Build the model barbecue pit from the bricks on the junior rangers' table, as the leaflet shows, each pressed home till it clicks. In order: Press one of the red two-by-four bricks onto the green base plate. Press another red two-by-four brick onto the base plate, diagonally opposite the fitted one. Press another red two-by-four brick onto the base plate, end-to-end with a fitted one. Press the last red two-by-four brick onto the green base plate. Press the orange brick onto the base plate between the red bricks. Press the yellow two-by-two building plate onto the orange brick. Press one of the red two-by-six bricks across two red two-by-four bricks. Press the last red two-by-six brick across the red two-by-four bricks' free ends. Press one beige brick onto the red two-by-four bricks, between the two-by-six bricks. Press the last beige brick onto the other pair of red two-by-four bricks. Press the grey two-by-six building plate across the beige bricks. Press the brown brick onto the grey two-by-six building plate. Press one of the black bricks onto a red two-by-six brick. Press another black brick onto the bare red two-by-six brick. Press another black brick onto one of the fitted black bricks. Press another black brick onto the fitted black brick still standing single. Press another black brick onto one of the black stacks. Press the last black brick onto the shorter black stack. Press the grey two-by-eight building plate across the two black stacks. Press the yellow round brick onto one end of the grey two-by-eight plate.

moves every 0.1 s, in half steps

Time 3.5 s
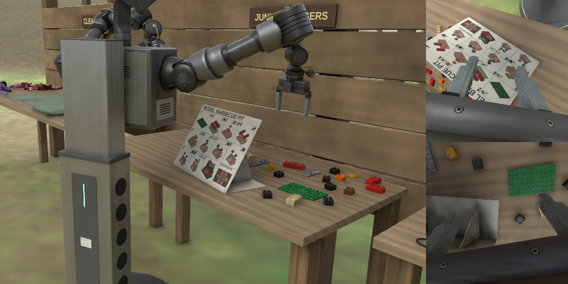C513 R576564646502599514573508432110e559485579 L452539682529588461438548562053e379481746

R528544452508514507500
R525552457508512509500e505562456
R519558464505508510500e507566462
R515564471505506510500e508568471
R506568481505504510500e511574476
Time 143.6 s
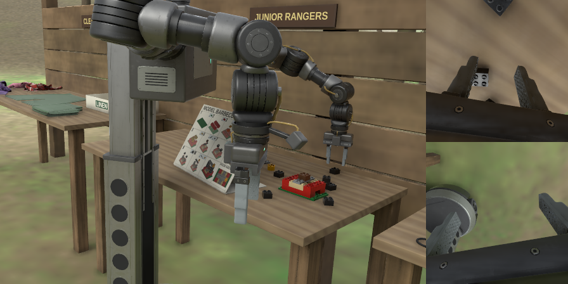C513 R519574432500600500475500403110e461490439 L628618669500600500592499461052e581516691

L459492382500410500500
L460492380499408502500
L461492383499408502500
L460496386499412502500
L467510411500426500500
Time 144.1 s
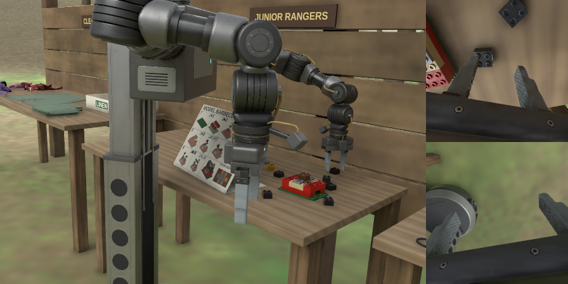C513 R519574432500600500475500403110e461490439 L619617642500600500595500532052e582521683

L477522437500444500500
L488522469500466500500
hold
L500502500
hold
L500500500
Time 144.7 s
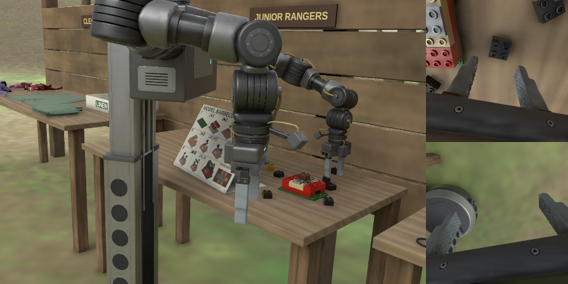C513 R519574432500600500475500403110e461490439 L617620636500600500586500550052e582526678

L498500506
L493500517
L491500523500498500500
hold
hold
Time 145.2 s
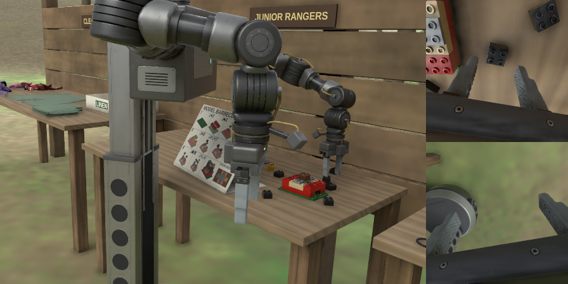C513 R519574433500600500475500403110e461490439 L616620639500600500586500551052e581526681

hold
hold
L500530500
L502556501500500500493
L499562502
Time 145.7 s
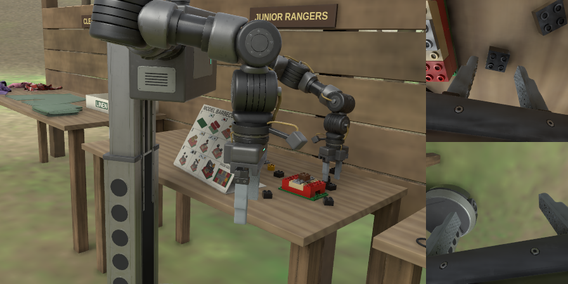C513 R519574432500600500475500403110e461490439 L616626638500600500586500551052e581529679

L502542501
L500524500
L499516498
hold
L500502500
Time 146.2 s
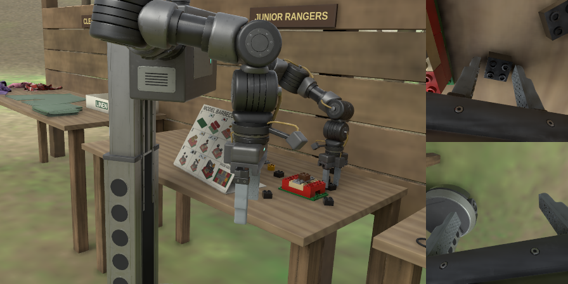C513 R519574432500600500475500403110e461490439 L616631638500600500586500551045e580532676

hold
L501500502500500500460
L500500500500500500460
L500500500500500500460
L500500500500500500463
hold
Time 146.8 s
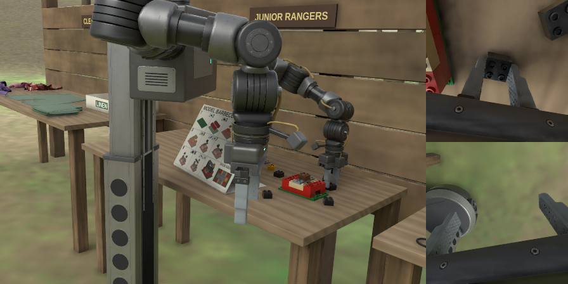C513 R519574432500600500475500403110e461490439 L617631638500600500586500551031e580532676

hold
L500488500
L498466499500498500500
L492436500500494500500
L482414499500490500500e507452540
L461406499500488500500e507442548
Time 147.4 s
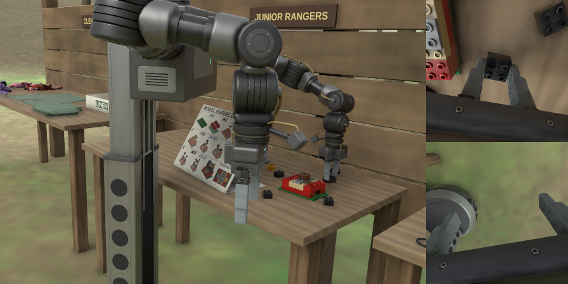C513 R519574432500600500475500403110e461490439 L615622638501600500584499554031e581527681

L435416496499486502500e508434546
L408440494499486502500e504438543
L392466494499486502500e501454534
L385488494499486502500e500470521
L383502493499486502500e499488510
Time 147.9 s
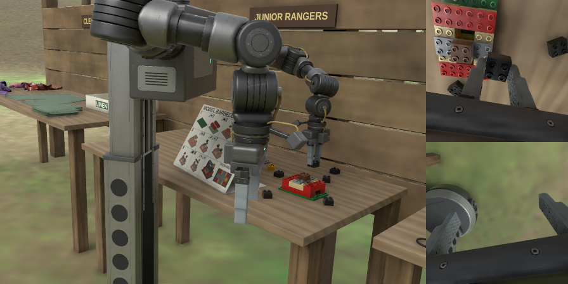C513 R519574432500600500475500403110e461489439 L595609637501600500578499563031e581515690

L400514494499486502500e498506501
L426528495499490502500
L457532496499492502500
L482526499
L496516501
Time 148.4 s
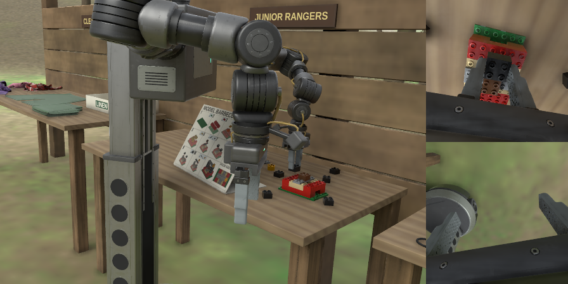C513 R519574432500600500475500403110e461489439 L580614635500600500572500569031e581519690

hold
L500504500
hold
hold
hold
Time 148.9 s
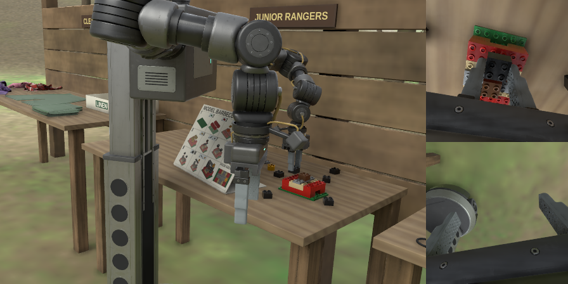C513 R519574432500600500475500403110e461489439 L580615636500600500573500569031e580519690

L500512500
L499522502
L499524502502500501500
L500516500
L502510499
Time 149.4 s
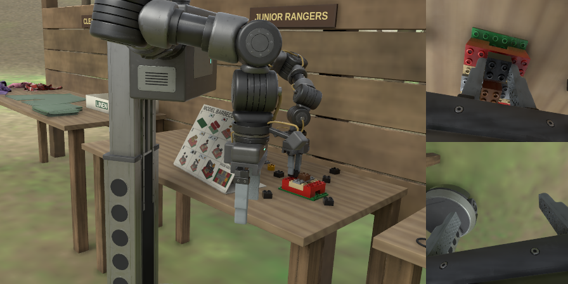C513 R519574432500600500475500403110e461489439 L580619636500600501573500569031e580522689

L500508500
L500512500
L500516500
L500520500
L499524502
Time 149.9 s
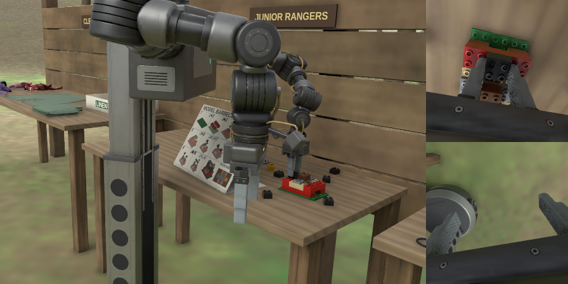C513 R518574432500600500475500403110e461489439 L580620636500600501573499569031e580523689

hold
hold
hold
hold
L499510502
L499502502499500502510
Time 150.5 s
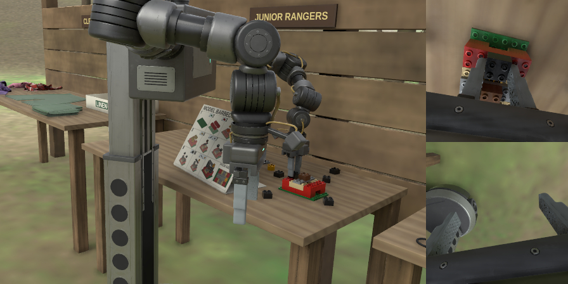C513 R518574432500600500475500403110e461489439 L580620636500600501573499569031e580523689

L499500502499500502508
hold
L498498499500500500500
L498494499
L501474498500504500500
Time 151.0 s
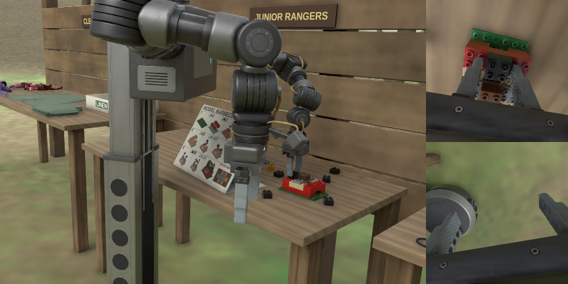C513 R519574432500600500475500403110e461489439 L580620636500600500573500569039e580523689

L506454493500508500513
L518450474500522500500e519460478
L530464453500534500500
L540484433500542500500
L546498426500542500500
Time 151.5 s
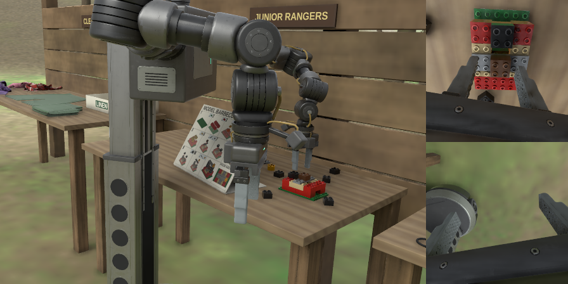C513 R519574432500600500475500403110e461490439 L586612627500600500586500551052e583517683

L547508424500544500500
L548510426500544500500
L546510428500544500500
L546510428500544500500
L546512426498544499500
